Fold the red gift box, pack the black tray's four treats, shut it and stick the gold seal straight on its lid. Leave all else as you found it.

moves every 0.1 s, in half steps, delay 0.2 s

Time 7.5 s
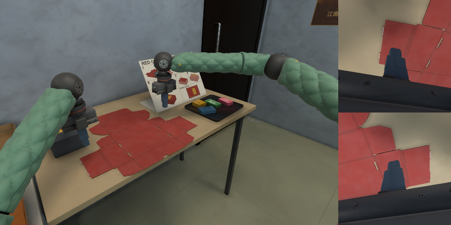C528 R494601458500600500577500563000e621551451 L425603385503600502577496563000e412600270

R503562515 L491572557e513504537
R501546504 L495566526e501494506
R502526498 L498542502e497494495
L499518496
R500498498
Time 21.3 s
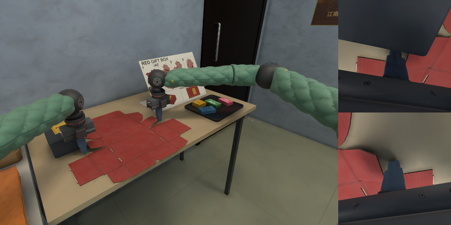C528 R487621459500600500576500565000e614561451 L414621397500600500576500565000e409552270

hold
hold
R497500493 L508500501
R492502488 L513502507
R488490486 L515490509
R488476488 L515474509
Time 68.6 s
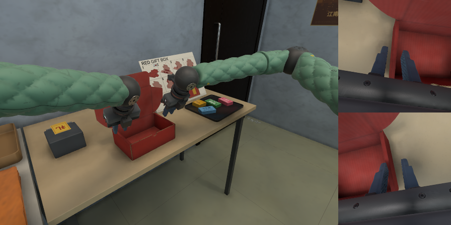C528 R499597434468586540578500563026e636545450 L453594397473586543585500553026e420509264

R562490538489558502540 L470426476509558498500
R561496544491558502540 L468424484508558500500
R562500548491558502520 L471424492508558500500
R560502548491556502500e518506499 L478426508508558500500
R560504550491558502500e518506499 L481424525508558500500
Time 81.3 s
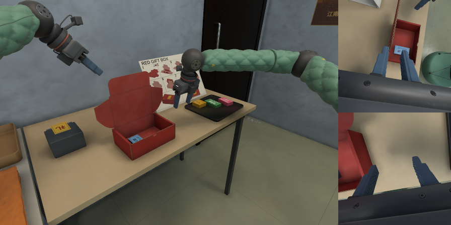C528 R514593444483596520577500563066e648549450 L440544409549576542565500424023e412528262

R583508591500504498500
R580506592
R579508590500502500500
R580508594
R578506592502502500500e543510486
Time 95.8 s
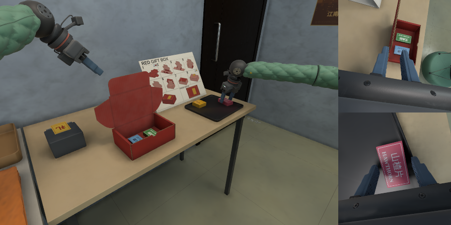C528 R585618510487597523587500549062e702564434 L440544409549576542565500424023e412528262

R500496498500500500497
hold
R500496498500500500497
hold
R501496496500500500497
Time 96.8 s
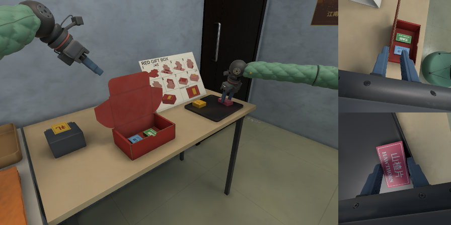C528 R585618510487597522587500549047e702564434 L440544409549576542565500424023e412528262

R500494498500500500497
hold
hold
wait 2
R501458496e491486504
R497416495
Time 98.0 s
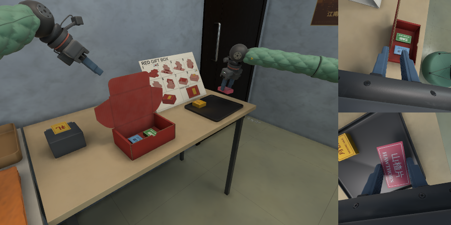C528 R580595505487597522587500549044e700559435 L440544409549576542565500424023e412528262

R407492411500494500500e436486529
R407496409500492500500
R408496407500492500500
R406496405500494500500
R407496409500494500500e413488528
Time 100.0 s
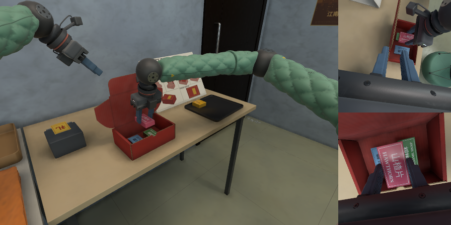C528 R472596414484597520576500565044e603546447 L439544409549576542565500424023e413528262

R495496493
hold
hold
hold
hold
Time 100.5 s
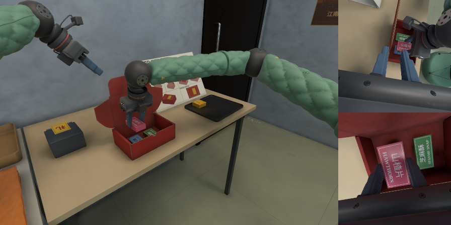C528 R466596409483597520576500565044e593545444 L440544409549576542565500424023e413527262

R504496501
R506498503
hold
hold
hold
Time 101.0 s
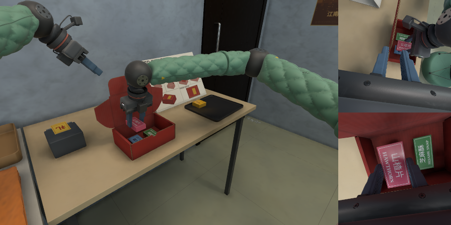C528 R466596410483597520576500565044e594545444 L439544409549576542565500424023e412528262

R502522498500500500490
R502550498500500500490
R502560500500500500490
R502558500
R502542498
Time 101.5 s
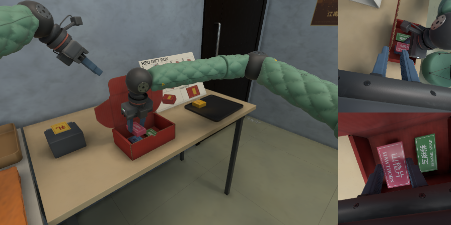C528 R466604410483597520576500565043e593548445 L439544409549576542565500424023e413528262

R502526498500500500511
hold
R502500498
hold
hold
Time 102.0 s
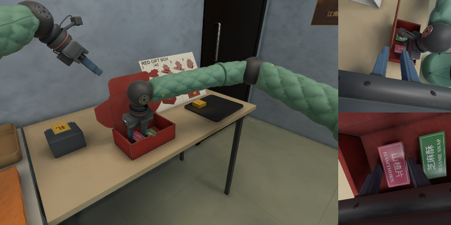C528 R466613410483597519576500565053e593553445 L439544409549576542565500424023e413528262

hold
R506460501
R511424506
R531408520
R556412537
R579442554e578482517
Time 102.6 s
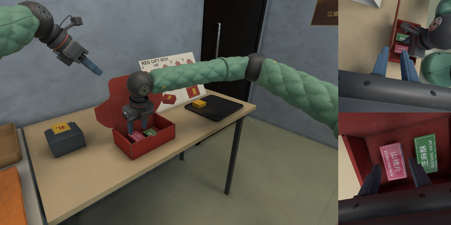C528 R468602411483597520576500565053e594550445 L439544409549576542565500424023e413528262

R593472566e598498520
R601492570500502500500e602514519
R603498570500502500525e605520516
R599500568e604518509
R599500569500502500500
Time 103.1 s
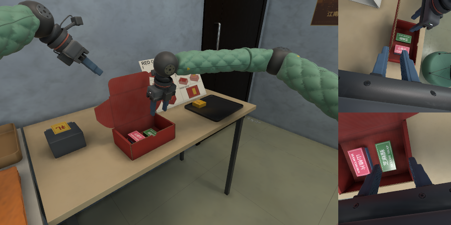C528 R491592427483597520576500565053e619545450 L440544409549576542565500424023e413528262

R596500575
R590500584
R579504590e578518494
R571508597500502498500
R560508601
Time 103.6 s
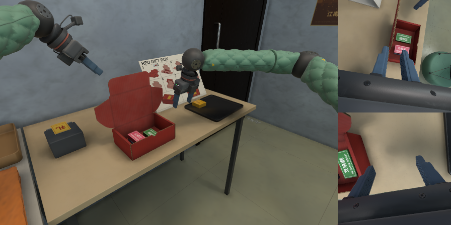C528 R517593449483597520576501564078e649549450 L440544409549576542565500424023e413528262

R553508606500502500500
R553508610
R551508605502502500500e521508496
R551508609
R548506603
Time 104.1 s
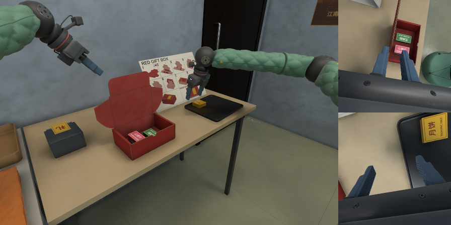C528 R533596478483597519577501563078e666554448 L440544409549576542565500424023e413528262

R543508587500502500500
R532504567
R516500534
R504496509
hold
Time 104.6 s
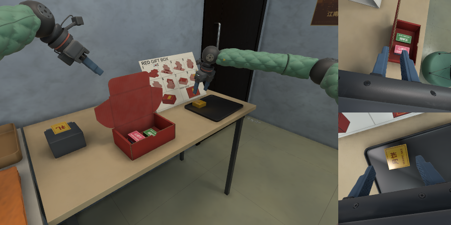C528 R544599502484597519578501562078e672556446 L440544410549576542565500424023e412528262

hold
hold
hold
R497496495
hold
R497494495
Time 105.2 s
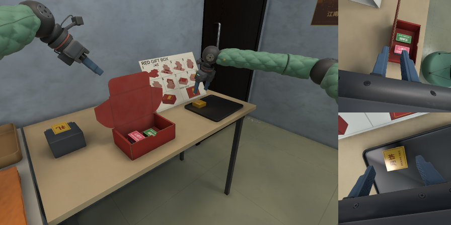C528 R545599503484597520578501562078e672556446 L440544410549576542565500424023e412528262

hold
hold
hold
R501524496
R501552496
R500564498
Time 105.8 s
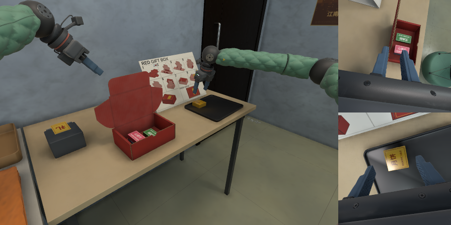C528 R544599502484597520578501562078e671556447 L440544409549576542565500424023e412528262

R500564498502500500500e489520504
R500550498
R500534498
R501518496
R501504496
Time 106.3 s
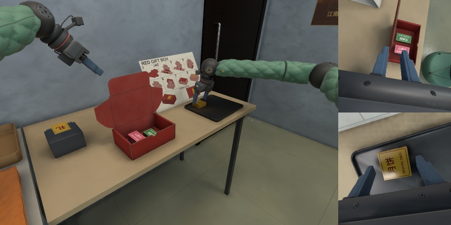C528 R544614502484597520578500562078e672561447 L440544410549576542565500424023e413528262

hold
R500496498500500500497
hold
R500496498500500498497
hold
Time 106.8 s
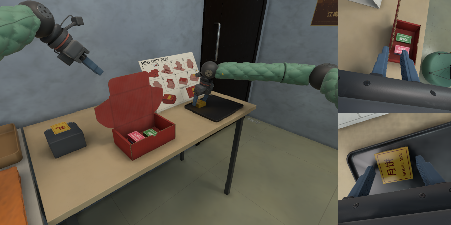C528 R544618502484597520578500562078e672562447 L440544409549576542565500424023e413528262

R498494498500500500497
hold
R500496498500500500497
hold
R500496498500500500497
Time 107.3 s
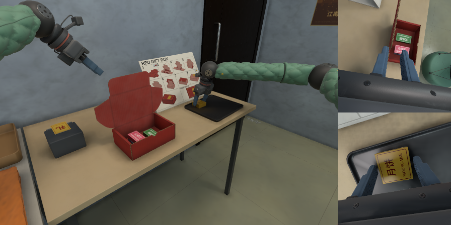C528 R544618502484597520578500562069e672562447 L440544409549576542565500424023e413528262

hold
R499496496502500500497
hold
R500496498500500500497
hold
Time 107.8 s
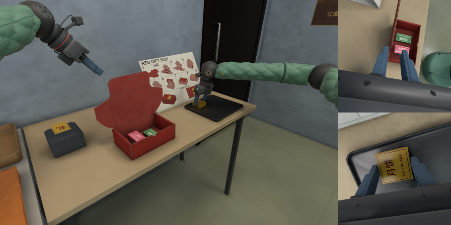C528 R544618502484597520578500562060e672562447 L440544409549576542565500424023e413528262

R500496498500500500497
hold
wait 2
R500460498
R499420494
R492396480
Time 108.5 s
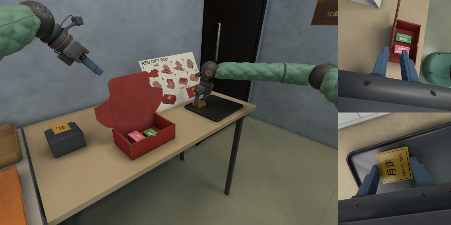C528 R544618502484597520578500562057e672562447 L440544409549576542565500424023e413528262

R483394462e477462504
R468418433
R457456406500498500500
R451480391
R452492389
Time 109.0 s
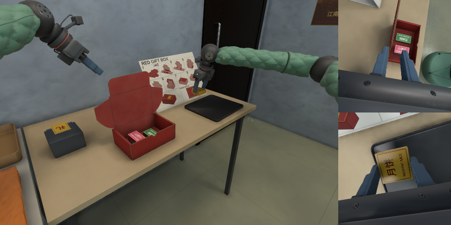C528 R540595494484597521578500562057e670554447 L440544409549576542565500424023e412528262

R448498386500498500500e449492511
R448498388e447488510
R446496388498498500500
R441498391498498500500
R429500401500498500500
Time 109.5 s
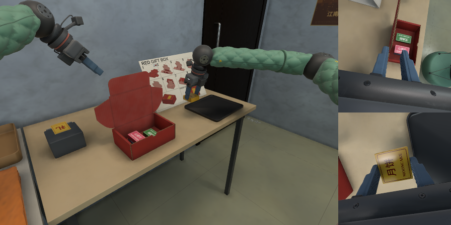C528 R526593464483596521577500564057e661551448 L440544409549576542565500424023e412528262

R419504411500498500500e399492509
R408506417e383494506
R402504427e382496502
R399506432e379496495
R402506435
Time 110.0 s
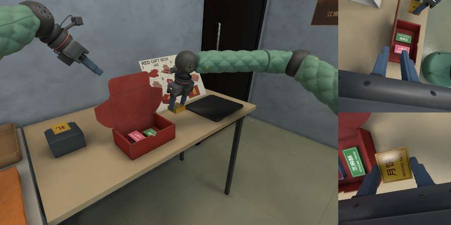C528 R505594438484597520576499565057e638548451 L440544409549576542565500424023e412528262

R419504444
R441500458
R472498478
R495498495500498502500
hold
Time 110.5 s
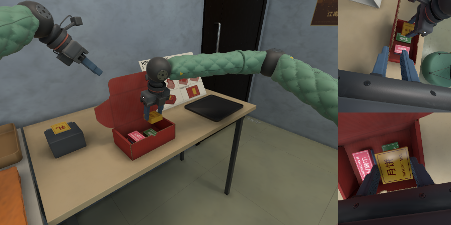C528 R481596423484597520576499565057e611546448 L439544409549576542565500424023e413528262

hold
R502496498
hold
hold
R506496501
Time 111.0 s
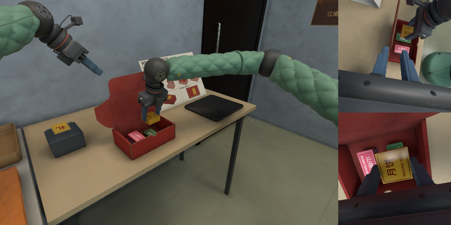C528 R480596422483597520576500565057e610546448 L439544409549576542565500424023e413528262

hold
hold
hold
hold
R502524500500500500490
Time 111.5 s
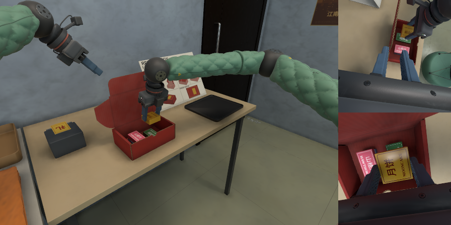C528 R480596422483597520576500565057e611546448 L439544409549576542565500424023e413528262

R502552500500500500490
R504564501500500500490
R504558501
R504544499
R502526498500500500512
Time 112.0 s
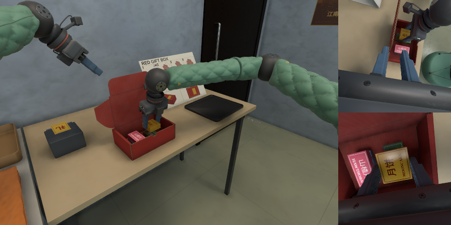C528 R480606422483597520576500565055e610551449 L439544409549576542565500424023e413528262

R502512498
R502502500
hold
hold
hold
R502472500
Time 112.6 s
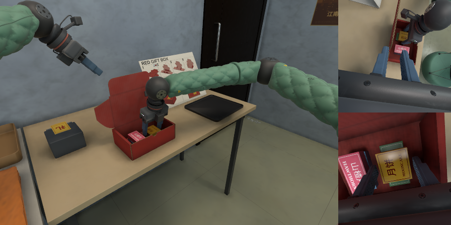C528 R480613422484597520576500565066e610555450 L439544409549576542565500424023e413528262

R502448500e494476497
R506430499
R510424502500502502500
R521424510494512501500
R533434520488524500460
